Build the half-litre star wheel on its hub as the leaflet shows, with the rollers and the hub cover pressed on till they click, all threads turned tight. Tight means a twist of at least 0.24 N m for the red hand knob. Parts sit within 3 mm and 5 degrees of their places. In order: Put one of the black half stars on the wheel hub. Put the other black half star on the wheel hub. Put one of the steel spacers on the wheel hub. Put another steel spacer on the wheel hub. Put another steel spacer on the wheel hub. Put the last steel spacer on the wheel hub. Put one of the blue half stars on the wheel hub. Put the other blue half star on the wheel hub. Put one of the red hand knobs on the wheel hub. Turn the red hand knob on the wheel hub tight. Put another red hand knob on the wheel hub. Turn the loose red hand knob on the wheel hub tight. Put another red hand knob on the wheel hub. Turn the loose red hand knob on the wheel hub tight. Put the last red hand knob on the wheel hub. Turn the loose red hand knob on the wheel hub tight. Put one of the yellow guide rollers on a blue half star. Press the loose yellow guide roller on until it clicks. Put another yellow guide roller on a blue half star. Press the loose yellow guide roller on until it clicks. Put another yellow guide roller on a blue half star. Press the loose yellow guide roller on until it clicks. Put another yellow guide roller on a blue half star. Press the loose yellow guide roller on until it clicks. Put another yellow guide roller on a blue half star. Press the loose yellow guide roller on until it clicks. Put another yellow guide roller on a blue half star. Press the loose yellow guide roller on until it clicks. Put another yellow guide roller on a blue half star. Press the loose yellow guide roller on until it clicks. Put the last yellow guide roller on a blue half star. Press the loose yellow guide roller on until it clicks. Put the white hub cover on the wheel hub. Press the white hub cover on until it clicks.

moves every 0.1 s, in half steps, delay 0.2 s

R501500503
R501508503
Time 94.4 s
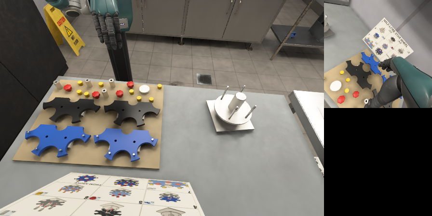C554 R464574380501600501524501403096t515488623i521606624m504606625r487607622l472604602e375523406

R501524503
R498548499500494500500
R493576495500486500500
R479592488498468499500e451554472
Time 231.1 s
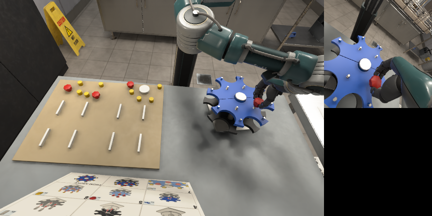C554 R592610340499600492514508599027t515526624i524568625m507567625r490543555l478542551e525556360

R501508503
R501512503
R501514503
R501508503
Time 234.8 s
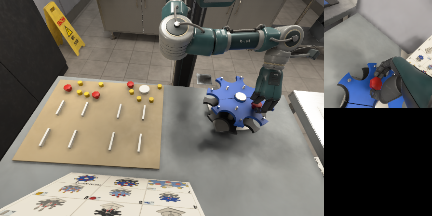C554 R593613340501600509494509401032t514521625i523568625m506568625r490543555l478542551e513564362

R503498503500386500500t501498499i500503500r500498506l500499503
R504500506500388500500t501500500r500498504l501498506
R505500504500396500500t501501500r500498506e468472500
R503498503501402498500r500499505l500500503
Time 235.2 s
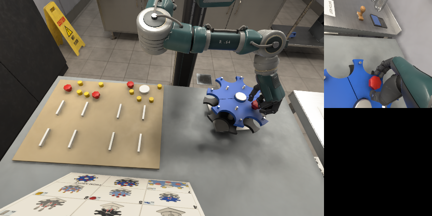C554 R593613340493600507567509426039t514518624i523573625m506573625r490542559l478541554e498560363

R503496503501406498500l500500502
R502498505501406498500
R502498505500406500500r500500502
R502498505500400500500l500500501
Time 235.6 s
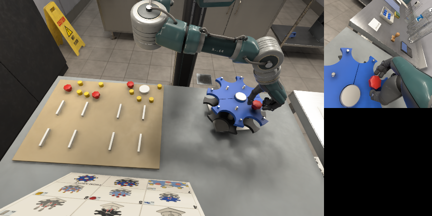C554 R593613340491600501599509486039t514519624i523573625m506573625r490540565l478540558e495555362

R502498505500394500500
R502498507500390500500
R500500506500390500500e587494491
R498500506500388500500
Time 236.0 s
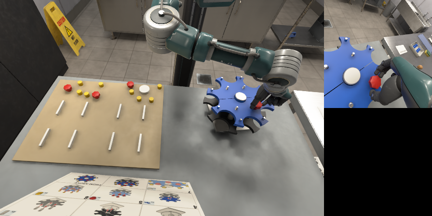C554 R593613340493600495584509554039t514519624i523573625m506573625r490540566l478539559e504557361

R499498504500390500500e594472495
R499498504499396502500
R497498501497410501500
R499500502499446502500
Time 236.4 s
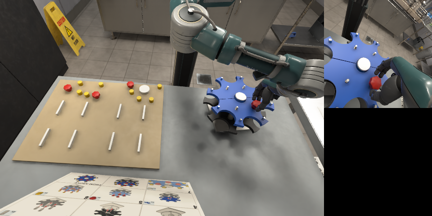C554 R592613341499600492521508597039t514519624i523573625m506573625r490540566l478539560e521555360

R499500502499480502500
hold
R499500502
Rt501503500i500498500m500498500
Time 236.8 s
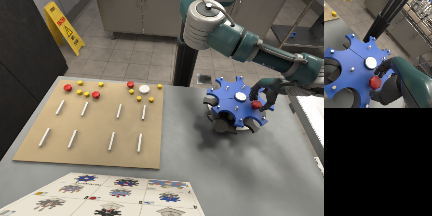C554 R592613340501600492488508599039t514519624i523573625m506573625r490540566l478539560e531552360

R499500502t501505500i500496500m500496500
hold
R499502504t500504500i500496500m500496500
R499502504500502500500t500500501i500496500m500501500
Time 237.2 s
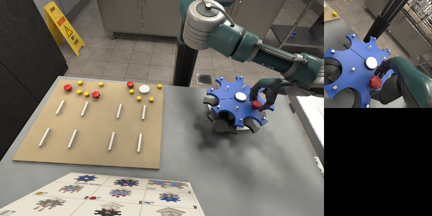C554 R592613340501600492489508599033t515523624i523570625m506570625r490540566l478539560e531552360

Rt500498500
R501500503500508500500i500499500
R504498501498528499500t501509498i500498499m500496499r500500499l501500499
R504498501498554499500t501515497i499495499m500493499r500500497l501500497e463506496
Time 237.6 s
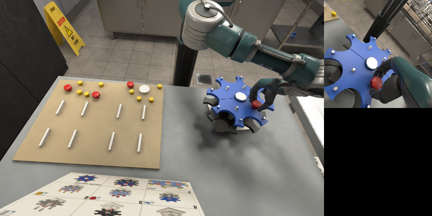C554 R592613340501600492491508599032t515522624i524567625m506571625r490540566l478539560e530553360

R502500501500584500500t501511498i499496499m500495499
R504500501500608500500i499495499m500495499r500500497e417512498
R504500501500618500500t501511497i499493498m500494498r500500497l500500498
R504500500498618499500t501514497i499492498m500493498l500500498e405504506
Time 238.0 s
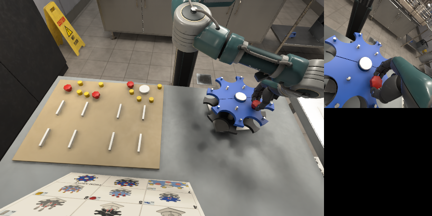C554 R592613340496600492544509589028t515525624i524568625m506569625r491540563l479539557e518555360

R504500500499614497500t501516496i499491498m499492497r500500497l501501498
R503500497499608497500t502519495i499489497m499490497r499500497l501501498
R503500497500600500500t502520494i498489497l500501498e447478505
R503500497500594500500m500490497r500501497l500500498
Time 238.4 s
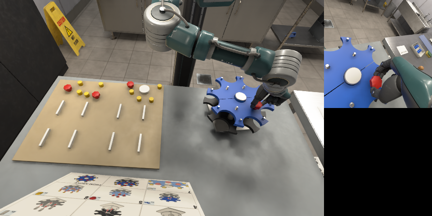C554 R592613340492600497592509538027t515526624i524567625m506569624r491540560l479540554e504555361

R501500496498590499500t501520494l500500498e474496505
R501500496498590499500
R501500496497590501500
R501500496499594502500t500521494m500492497r499501499l500501499
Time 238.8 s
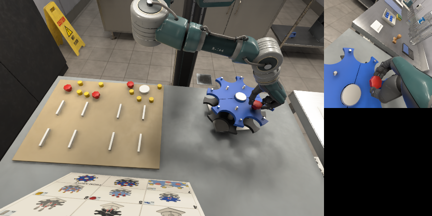C554 R593613340492600503596509474027t516526624i524567625m506568624r490541557l479541552e495552362

R500500496499600502500
R500500496499608502500
R499500497497616501500r500502499e564524495
R499498497497620501500
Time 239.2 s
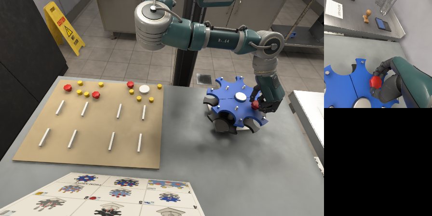C554 R593613340495600508559509419027t516525624i524567625m506567624r490542556l478541551e497555362

R498498499499622502500
R498498499501620503500e592516501
R497498501500612504500e588476493
R497498503499594504500e573452489
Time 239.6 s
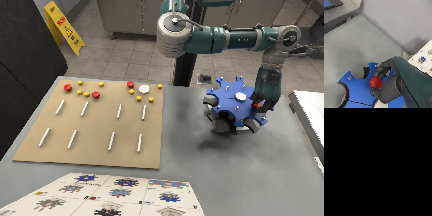C554 R593613340504600509479510403027t514525624i523566625m506567624r490543556l478542551e511562362

R499498504499556504500
hold
Rt504521494i499492498
Rt504515496i499495498m499494498
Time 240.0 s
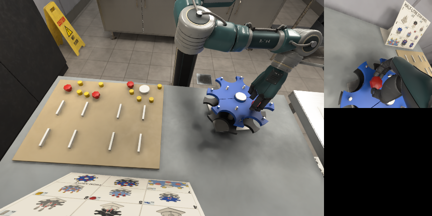C554 R593613340507600506432509427027t513525624i523566625m507568624r490543556l478542551e525557360

R499498502t502510498i499496499m500496499e501490498
R497496501500498500500t500502500i500499500m500499500e497486497
R498496499500488500500t498499500i500499500m501501500e494474493
R500498500500466500500t499499500i500501500m500502500e482464491
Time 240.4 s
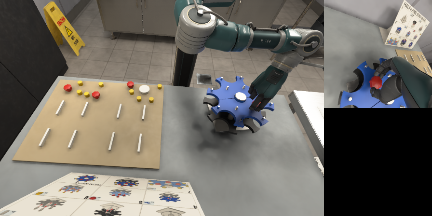C554 R593613340506600507432509427028t515525624i523567625m506568625r490543556l478542551e526556360

R500498500500440500500t499499500i500502500m500503500
R499498502500410500500t499499499i500503500m500503500
R499500502499390502500t499498499i500503500
R501500503499382502500
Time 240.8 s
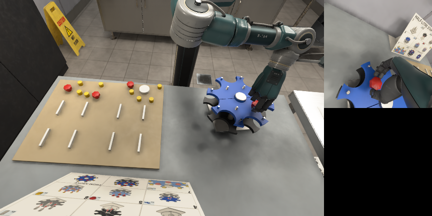C554 R593613340504600508457509410033t514521625i524568625m506571625r490543556l478542551e522550359

R504500501500380500500t499499500
R503500503502380501500t499500500i500501500
R503500503500384500500e439480509
R505498504501396498500t501500500i500502500m500501500r500498504l500499504
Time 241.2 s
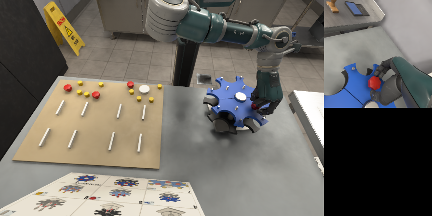C554 R592613340496600508537509408037t513519624i524571625m507572625r490543556l478542551e505546359

R505498504501408498500l500499503
R505498504501414498500r500498507l501498505
R503498503501418498500i500501500r500499504l500500503
R502498505501420498500t501501500r500500504l500500503
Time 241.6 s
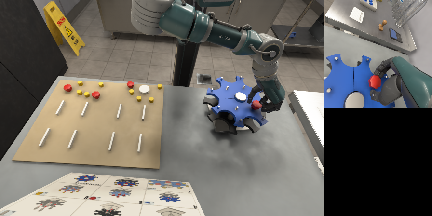C554 R592613340491600504589510455038t514519624i524573625m507573625r490541559l478540554e496542360

R502500505500418500500r500500502l500500503
R502500507500414500500r500500502l500500502e528548500
R502500507500408500500r500500502
R500500506500398500500l501500501
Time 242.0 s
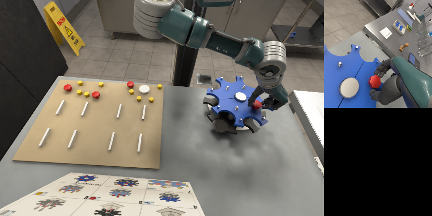C554 R592613340491600499599509511038t515520624i524573625m507573625r490541564l478540558e497545360

R500498504498388499500r500499501
R500500506500382500500e595502494
R498500506500380500500l500499501
R499498504499380502500
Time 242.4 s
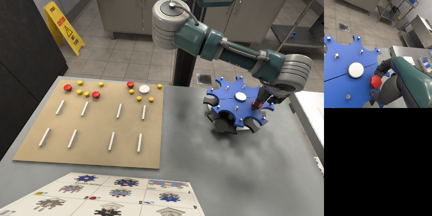C554 R592613340495600493566508575038t515520624i524573625m507573625r490540566l479540559e509552359

R497498503497382501500e599488506
R497498501497382501500
R496498500497382503500
R497500501497386503500
